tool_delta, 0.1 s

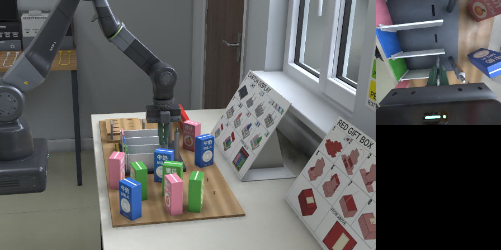R -67 668 1630, 0 100 0, 98 0 19, 5. Base. Camera 1575, 1 35 94, 100 -2 0

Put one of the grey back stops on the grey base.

R500500506500500500495 B500500500
